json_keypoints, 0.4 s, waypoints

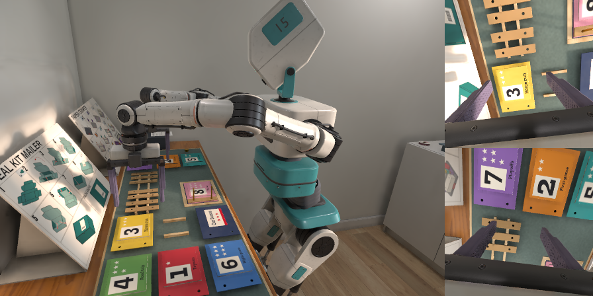R 552 -155 83, -1 1 -100, -100 -3 1, 96. L 586 186 92, 0 0 -100, -100 -3 0, 117. Base. Camera 503 885 505, -21 -91 -35, -98 21 3
{"right": {"points": [552.8, -156.0, 203.4, 609.7, -153.7, 83.0, 494.2, -156.8, 83.8]}, "left": {"points": [585.6, 186.3, 211.7, 517.3, 184.3, 91.6, 654.3, 188.0, 91.8]}, "base": [0.0, 0.0, 0.000]}

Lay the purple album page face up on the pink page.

{"right": {"points": [621.3, -260.1, 181.7, 679.1, -258.4, 61.8, 563.6, -261.6, 61.7]}, "left": {"points": [585.7, 186.4, 211.6, 517.3, 184.2, 91.6, 654.3, 188.1, 91.7]}}
